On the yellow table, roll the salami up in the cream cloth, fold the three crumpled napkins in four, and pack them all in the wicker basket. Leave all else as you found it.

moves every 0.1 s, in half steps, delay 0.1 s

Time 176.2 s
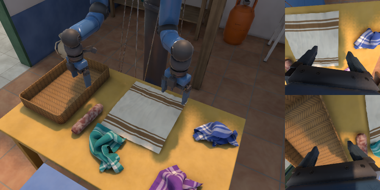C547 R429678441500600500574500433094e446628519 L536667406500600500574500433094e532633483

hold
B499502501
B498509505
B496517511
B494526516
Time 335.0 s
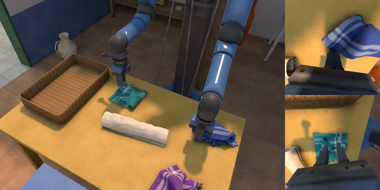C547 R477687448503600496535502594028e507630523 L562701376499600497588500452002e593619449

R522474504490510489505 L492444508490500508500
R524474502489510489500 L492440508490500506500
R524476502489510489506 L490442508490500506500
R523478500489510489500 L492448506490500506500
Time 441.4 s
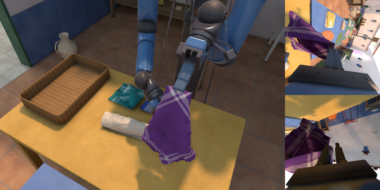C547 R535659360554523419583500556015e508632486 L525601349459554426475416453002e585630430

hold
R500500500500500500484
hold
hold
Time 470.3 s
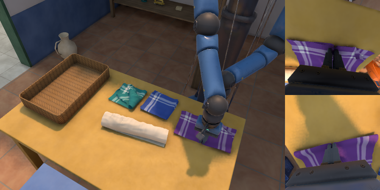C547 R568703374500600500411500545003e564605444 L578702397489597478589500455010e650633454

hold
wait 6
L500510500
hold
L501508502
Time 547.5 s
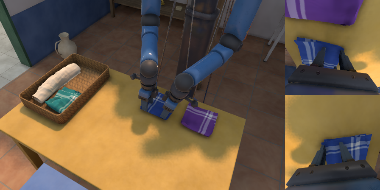C547 R509702422500600500548500588045e512632502 L530701411479597512452500412045e601633457

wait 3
R500500500
hold
hold
L500500500
R498502499 L500502500
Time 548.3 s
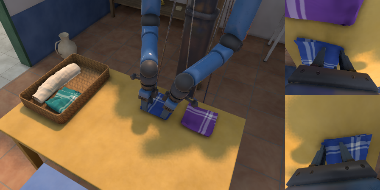C547 R509702422500600500548500588045e512632502 L530701411479597512452500412045e601633457

R498504499 L498504499
R500504500 L498506501
L499506502
R500502500 L499506502
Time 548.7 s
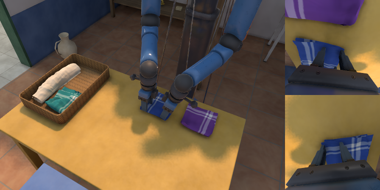C547 R508702422500600500548500588045e512632501 L530702411479597512452500412045e601633457

R500504500500500500493 L499506502500500500493
hold
R500502500
R500504500502500501504
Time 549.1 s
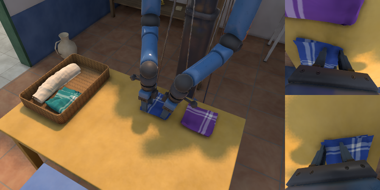C547 R509703422500600500548500588041e512632501 L530702411478597511452500412038e601633457

R500504500 L499506502
R500504500
R500506500498500499494 L501508502501500498494
hold
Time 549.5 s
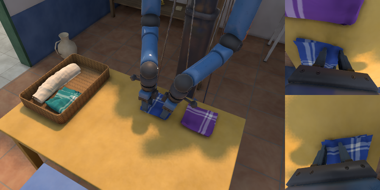C547 R509703422500600500548500588039e512632501 L530702411479597511452499412033e600633457

L501506502
hold
R500506500500500500494 L500508500502500501494
hold
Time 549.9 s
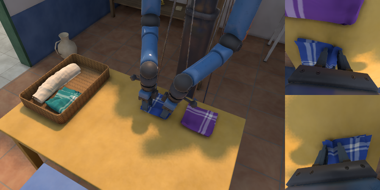C547 R509703422500600500548500588027e512632501 L530702411479597511452499412027e600633457

R500504500500500500493 L501506502502500501493
hold
R498506499
L501508502
R500506500500500500494 L501508502501500498494
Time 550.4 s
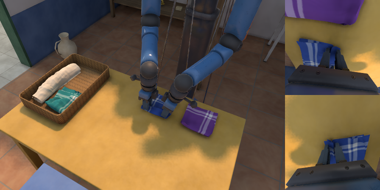C547 R509703422500600500548500588021e512632501 L530702411478597511452499412020e601633457

hold
R500504500500500500492 L502508501502500499492
R499506502500500500492 L501508502502500499492
R499506502 L501508502
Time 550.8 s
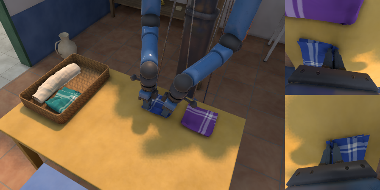C547 R509703422500600500548500588009e512632501 L530702411479597511452500412008e600633457

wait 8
R499508502
hold
R499506502
hold
hold
hold
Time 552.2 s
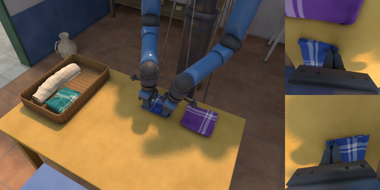C547 R509703422500600500548500588009e512632501 L530702411479597511452500412008e600633457

hold
hold
hold
hold
hold
R499508502
hold
hold
R499506502
hold
hold
hold
R499508502
hold
hold
R499506502
hold
hold
R499508502
hold
hold
R499506502
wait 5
R499508502
hold
R499506502
hold
hold
hold
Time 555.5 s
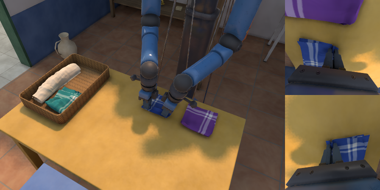C547 R509703422500600500548500588009e512632501 L530702411479597511452500412008e600633457

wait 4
R499506502500500500496 L501508502502500501497
hold
L501508502500500500497
L501510502501500498497
L501510502502500499497
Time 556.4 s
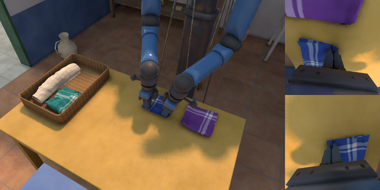C547 R509703422500600499548501588006e512632501 L529702411478597511452499412006e600633457

hold
R498506501502498501497
L503508503501500498497
hold
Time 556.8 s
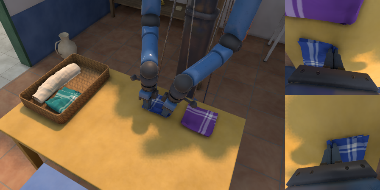C547 R509703422500600500547500588006e512632501 L530702411479597511452500412004e600633457

L502508501
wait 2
R499496502 L504500501
R499486504 L503490503
R499476504500502500500 L503478503
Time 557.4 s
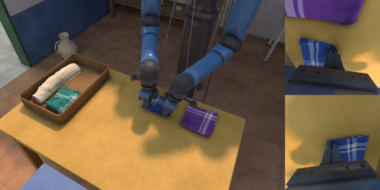C547 R509702422500600500547500588006e512632501 L530702411479597512452500412004e601633457

R501468504 L503468503
R502464507 L503466503
R504464509 L505464505
R505462514 L507462512
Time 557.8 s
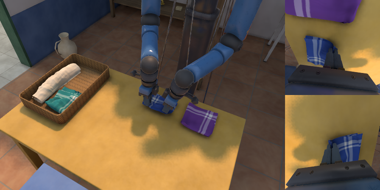C547 R509695423500600500548500588006e512632503 L530695412479597512452500412004e602633459

R508458517 L510460517
R511456521 L513456520
R512458524 L515456523
R514460526 L516460527499500502500
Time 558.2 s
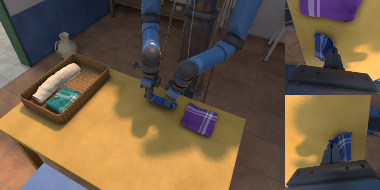C547 R511685427500600500548500588006e512633508 L532686415479597511452500412004e605633462

R515460529498500501500 L515460529498500501500
R518462534 L518462534496500501500
R519464538498500501500 L521464537
R520468541497500503500 L523466539498500501500
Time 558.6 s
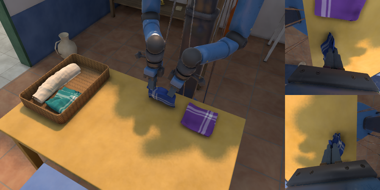C547 R515677434499600498548502588006e512633515 L536677422478597509452497412004e612633467

R522472543495500503500 L524470542495500503500
R525476546495500503500 L527476546495500503500
R526478550495500503500 L528480549495500503500
R527482553495500505500 L528482551493500502500
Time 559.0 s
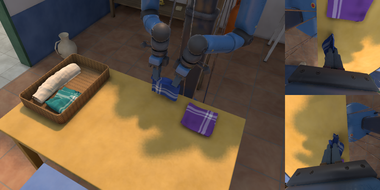C547 R520670443497600494548507587006e511633525 L542671432476597506452493412004e622631473

R528484551495500505500 L528484551493500504500
R524488543493500502500 L526488544493500504500
R517492536493500502500 L520490534495500503500
R509496519 L509496519498500501500
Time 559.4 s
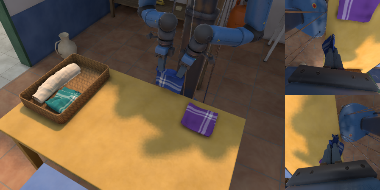C547 R526667454494599488548513587006e506631535 L547667442473596501453487413004e634628476

L503500505
R498500499
hold
hold
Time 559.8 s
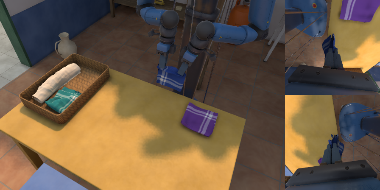C547 R527667455494599488548513587006e505631535 L548667444472596500453487413004e635628476

hold
hold
hold
hold
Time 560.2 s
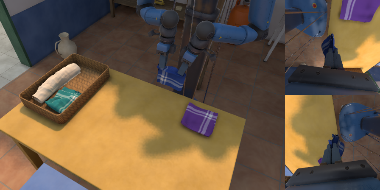C547 R527666455494599488548514587006e505631535 L548667444472596500453487413004e635628476

hold
hold
hold
hold
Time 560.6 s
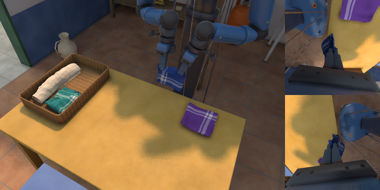C547 R527667455494599488548513587006e505631535 L548667444472596500453487413004e635628476

hold
hold
hold
hold
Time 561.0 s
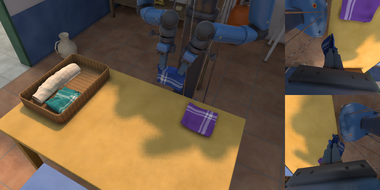C547 R527667455494599488548514587006e506631535 L548667444472596500453487413004e635628476

hold
hold
hold
hold
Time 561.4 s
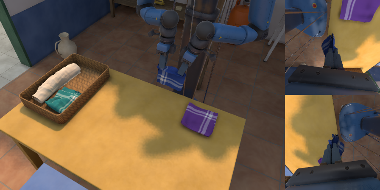C547 R527667455494599488548514587006e506631535 L548667444472596500453487413004e635628476

hold
B500497500
B500492500
B500485500
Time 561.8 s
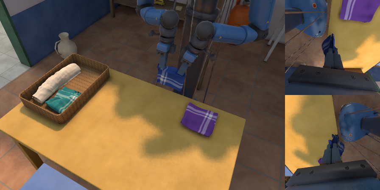C547 R526667456494599488548514587006e504631536 L547667444472596500453487413004e634628476

B500477500
B499470500
B499465500
B499460500
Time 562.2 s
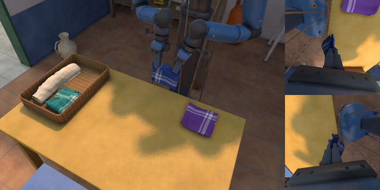C547 R517667461494599488548513587006e493631542 L538667450472596500453487413004e623628483

B500456500
B500452500
B499449500
B499446500
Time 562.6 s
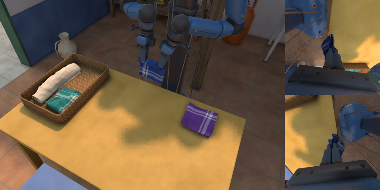C547 R499666471494599488548514587006e475631552 L520667460472596500453487413004e605628493

B499444500
B499444501
B499444501
B500445500
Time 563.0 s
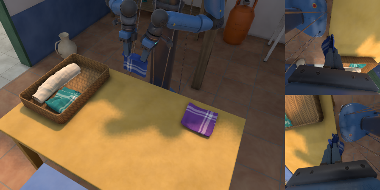C547 R477667484494599488548514587006e453631565 L498667472472596500453487413004e583628506

B500448500
B499451500
B499454500
R502500501 B499458500
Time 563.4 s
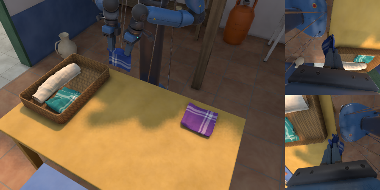C547 R457667495494599488548513587006e434631576 L478667483473596500453487413004e564628517

B500463500
B500469500
B500475500
B499482500
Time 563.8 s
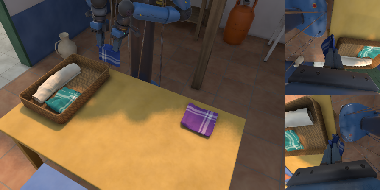C547 R443667503494599488548514587006e421631583 L464667491473596500453487413004e551628524

B500489500
B500495500
hold
hold
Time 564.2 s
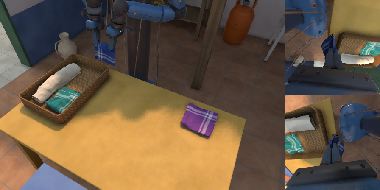C547 R440667505494599488548514587006e419631584 L461667493472596500453487413004e548628525

hold
hold
hold
R483510495502500499500 L483508495502500499500
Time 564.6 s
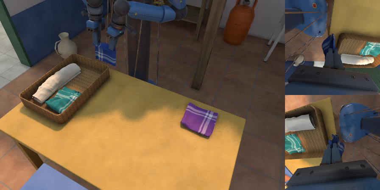C547 R440667504494599488548513587006e419631584 L461667493472596500453487413004e549628525

R468520489 L468518489
R463524482502500499500 L463522482503500497500
R465524476504498499500 L465524476505500497500
R469520469504498499500 L469522469505500497500
